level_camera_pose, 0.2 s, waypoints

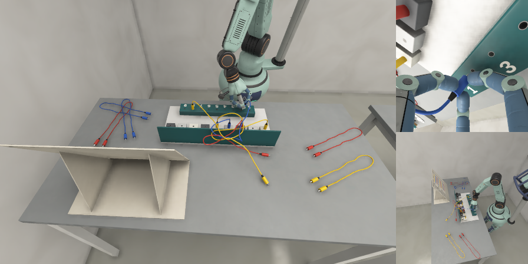R 216 618 725, 41 89 -21, 6 21 98, 15, tips 0 -14 132, 16 8 141, -12 9 132. Base. Camera 688, -2 74 67, 100 2 0
R554654431541589479506521598015t500500500i500500500m500500500 B500500500

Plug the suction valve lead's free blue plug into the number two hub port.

R554656431541589478506521598001t500504497m505494495
